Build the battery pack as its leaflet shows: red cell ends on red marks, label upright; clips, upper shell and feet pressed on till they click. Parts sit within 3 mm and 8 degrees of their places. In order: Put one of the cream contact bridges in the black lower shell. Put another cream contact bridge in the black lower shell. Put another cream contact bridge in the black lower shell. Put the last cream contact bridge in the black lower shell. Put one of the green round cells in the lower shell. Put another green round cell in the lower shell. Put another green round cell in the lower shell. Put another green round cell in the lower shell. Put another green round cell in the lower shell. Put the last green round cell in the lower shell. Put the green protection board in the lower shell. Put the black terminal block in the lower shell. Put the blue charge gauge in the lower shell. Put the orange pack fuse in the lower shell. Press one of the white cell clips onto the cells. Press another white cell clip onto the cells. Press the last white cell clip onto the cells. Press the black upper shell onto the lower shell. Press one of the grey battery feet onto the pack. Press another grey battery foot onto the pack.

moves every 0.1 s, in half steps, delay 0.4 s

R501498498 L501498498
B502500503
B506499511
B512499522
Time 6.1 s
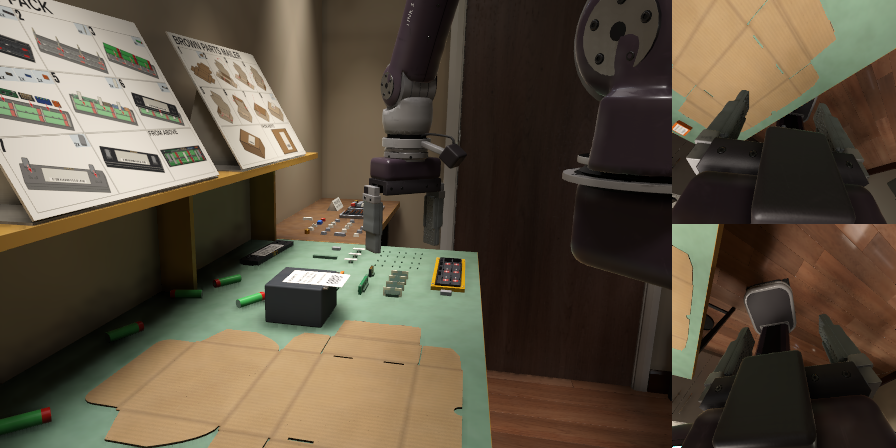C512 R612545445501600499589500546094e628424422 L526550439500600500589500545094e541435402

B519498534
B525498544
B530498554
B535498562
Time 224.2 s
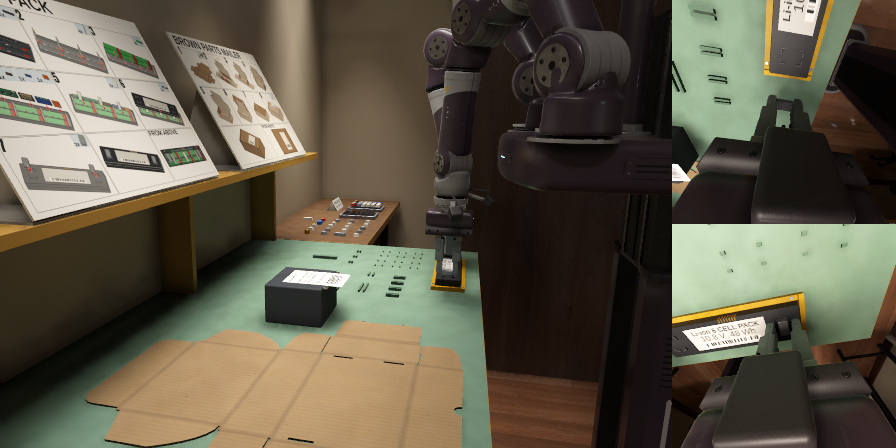C512 R576589572500600500524500597021e567463579 L561584518500600500596500471023e567459502

R499486497 L506500516
R501472498 L512500534500496500500
R501468498 L516504549
R501474498 L519510555502494501500
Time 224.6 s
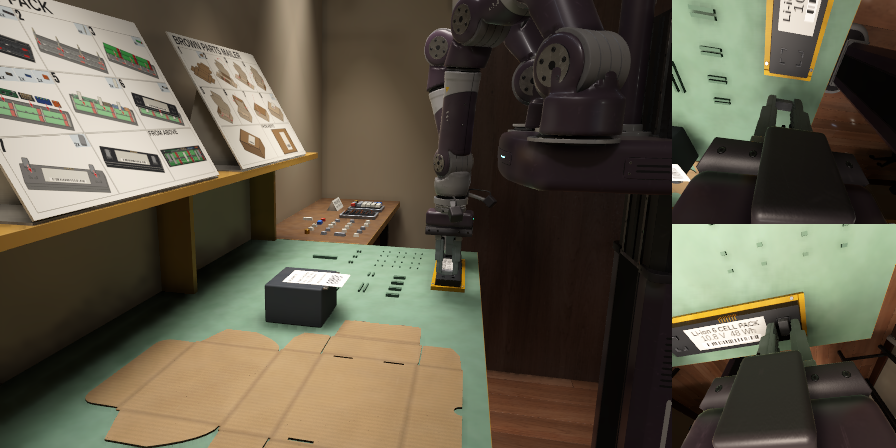C512 R576589572499600500524500597021e568463579 L561584518500600500596500471023e567459503

R501484498 L516514546
R501494498 L510516525
L505510510
hold
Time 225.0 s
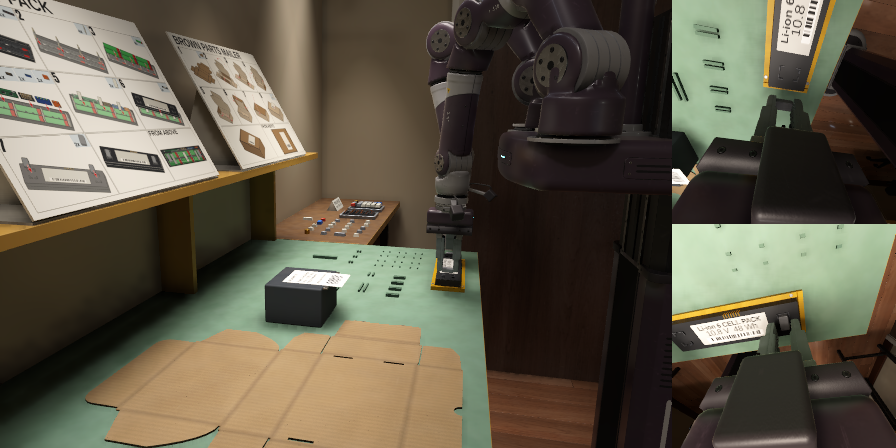C512 R576585572499600500524500597021e569458578 L563585524500600499596500473023e569461506

hold
hold
L501502498
L500510500
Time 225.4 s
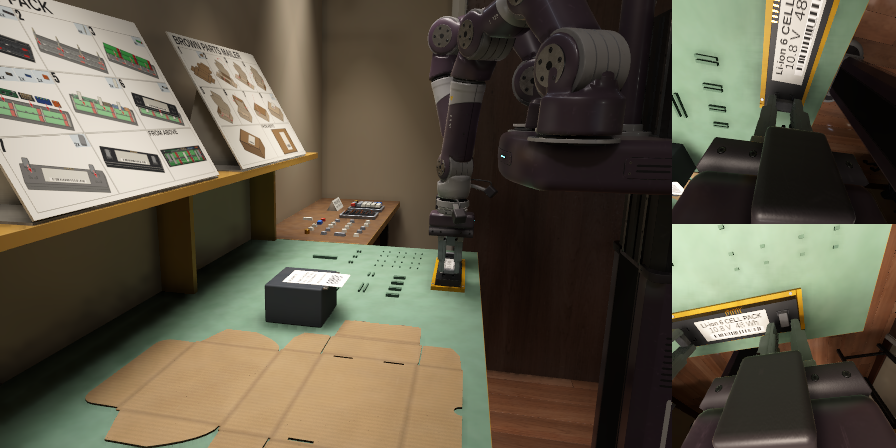C512 R576583573499600500524500597021e569456578 L565588531500600500597500475023e572464509

L500516500500498500500
L500518500
L501518498
hold
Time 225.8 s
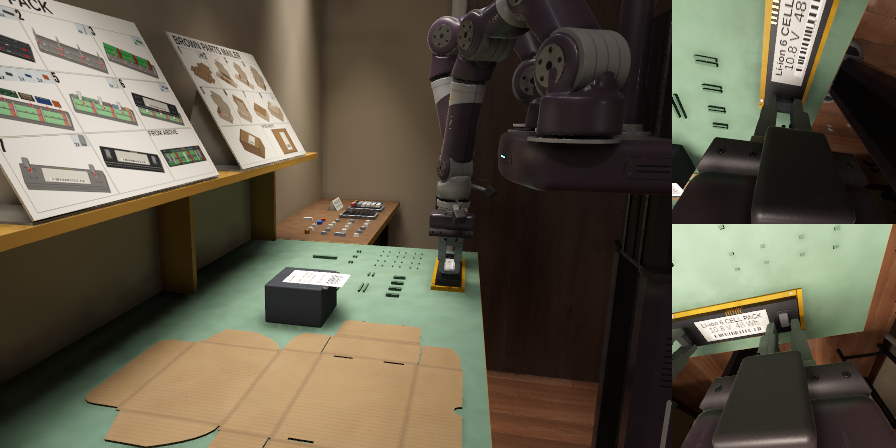C512 R576583572499600500524500597021e569456578 L565588531500600500597500475023e572465509

hold
L501514498
hold
hold
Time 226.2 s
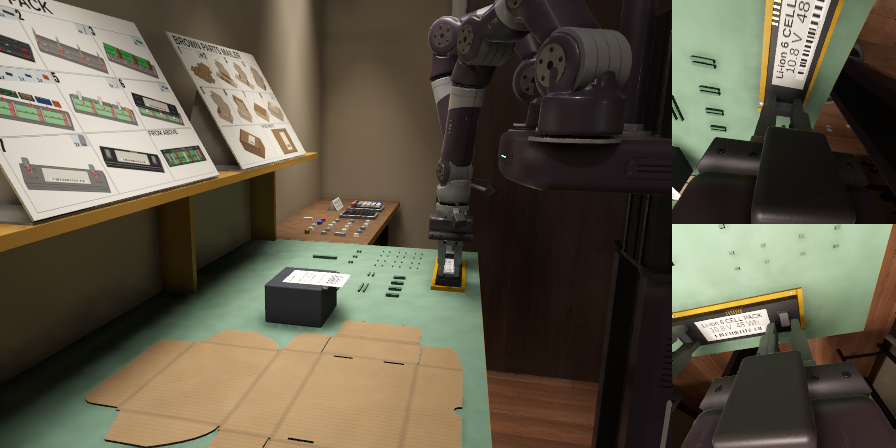C512 R576583572499600500524500597021e569456578 L565590531500600500597500476023e571467510

L501514498
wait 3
L501506498
L501498498
L501496498
L501496498500500500510
L502496497500500500508
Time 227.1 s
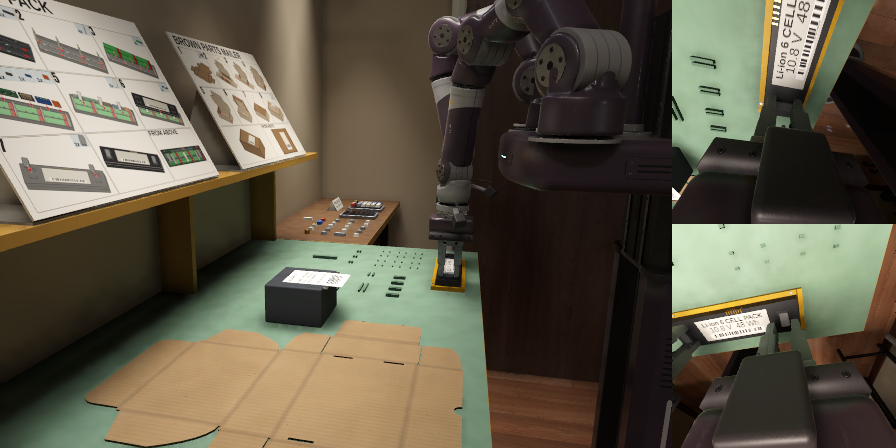C512 R576583572499600500524500597021e569456578 L565590531500600500597500476023e572467510

hold
hold
hold
hold
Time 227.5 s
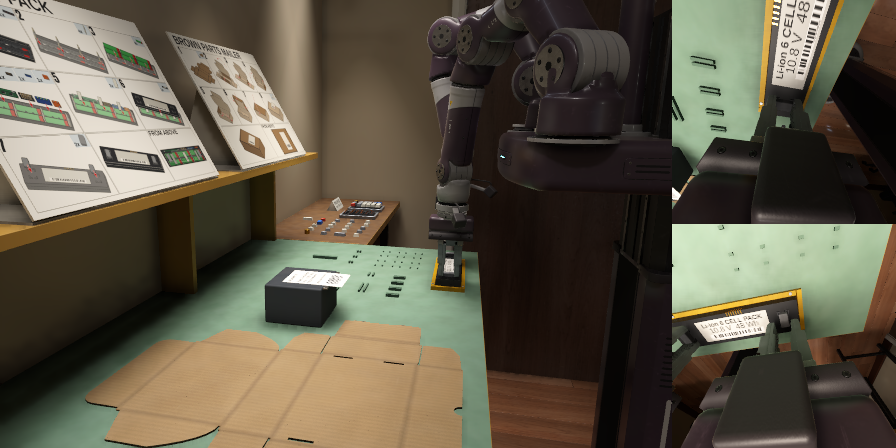C512 R576583573499600500524500597021e569456578 L565590531500600500597500476025e572466510

R501496498 L499496497
R498478506 L499476497
R494460517 L494450494
R484444540 L476428485
R475438560 L457418470
R473442568 L444418464
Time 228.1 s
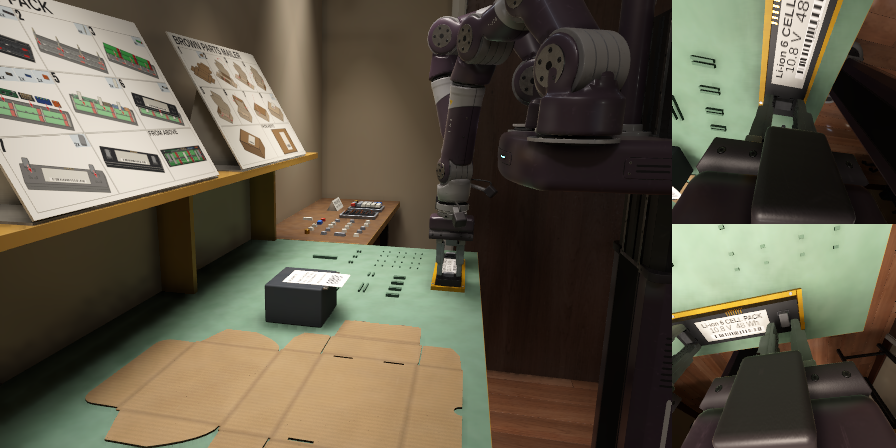C512 R576583573499600500524500597021e569456578 L565589531500600500597500476031e572466509

R474452566 L443428463
R478464553 L455446471
R483474537 L469464478
R494486517500500500500 L484480487
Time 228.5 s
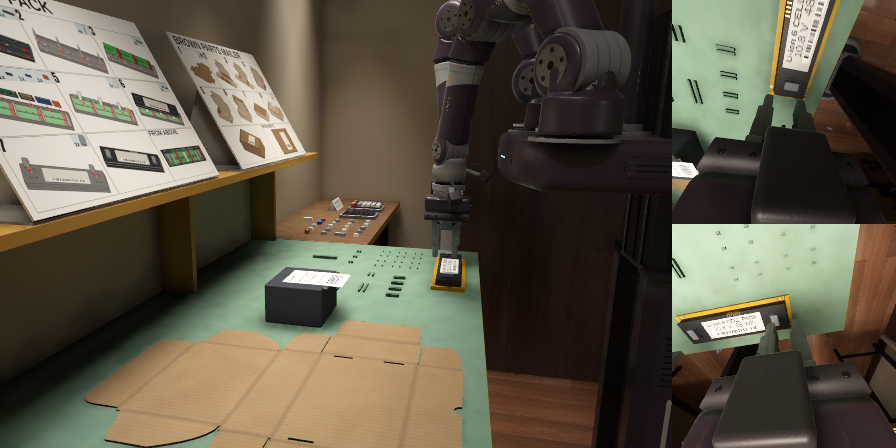C512 R573573580499600500524500597021e574445579 L560576528500600500597500476031e569454504

Re508498495 Le497496498
L500498496500500500500
R501498498
hold
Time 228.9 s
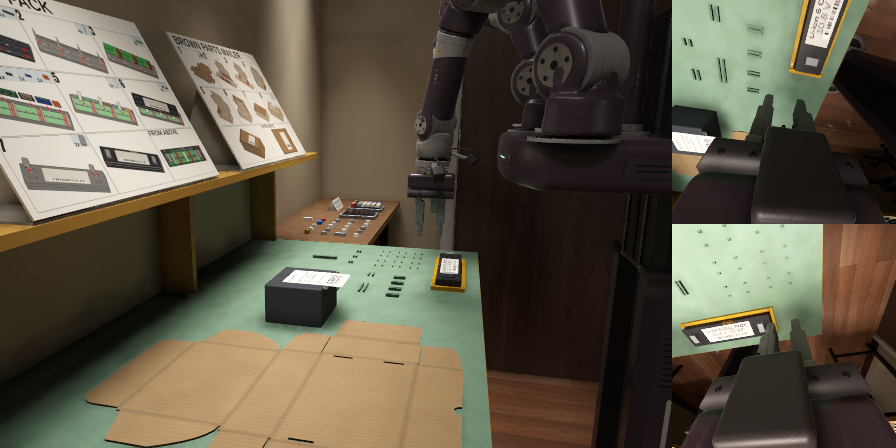C512 R568565591500600500524500597021e577439581 L550564523500600500597500476031e565444496

L501500498
hold
hold
hold
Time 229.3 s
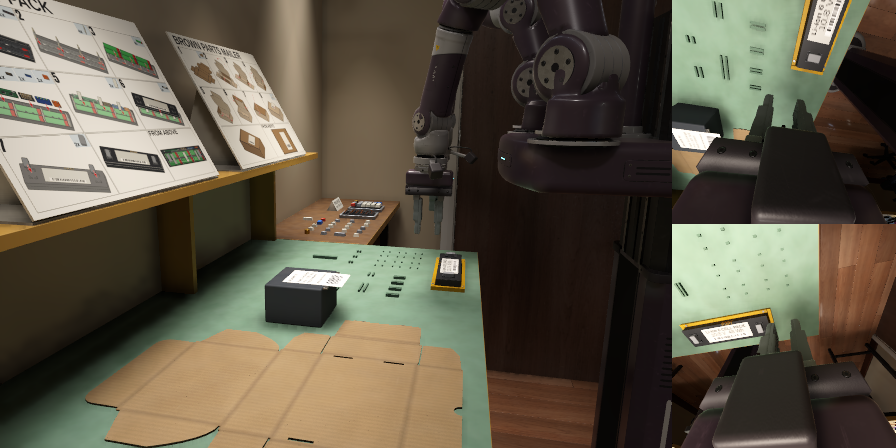C512 R568564592500600500524500597021e578439581 L550564522500600500597500476031e565443495

hold
hold
hold
hold
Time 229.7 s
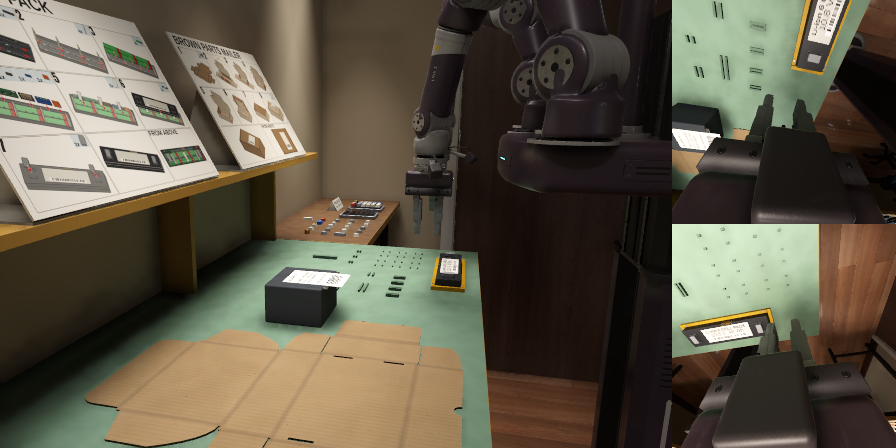C512 R568564592500600500524500597021e578439581 L550564522500600500597500476031e564444495

hold
hold
hold
hold
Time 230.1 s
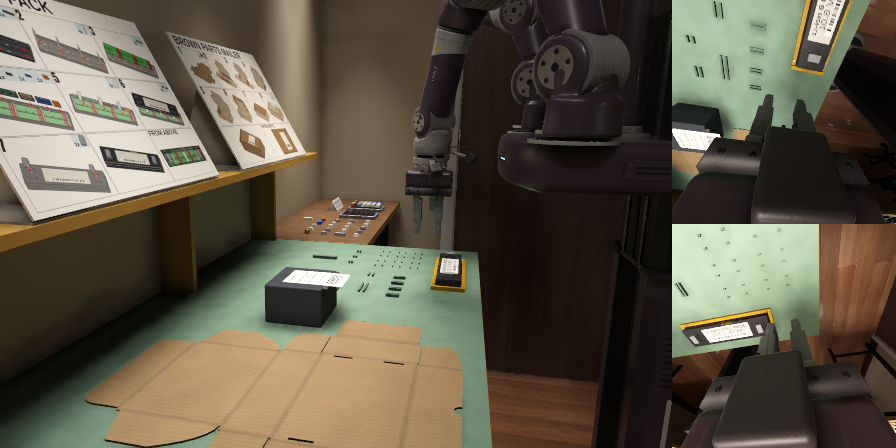C512 R568564592500600500524500597021e578439581 L550564522500600500597500476031e564444495

done
